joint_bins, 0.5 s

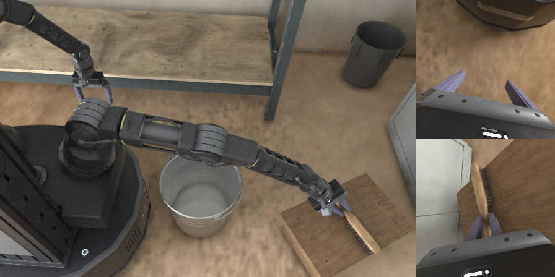R joints 99 67 21 41 -47 12 -83, 42 -981 185, -1 -69 -72, -37 67 -64, 19. L joints -34 56 -13 102 -14 32 38, 461 -10 212, 0 0 -100, 0 100 0, 110. Torso joints 10. Camera -469 -527 1219, 60 3 -80, 6 -100 2

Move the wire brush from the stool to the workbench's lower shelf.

131 106 125 150 130 128 133 0 128 128 128 128 128 128 128 255 128
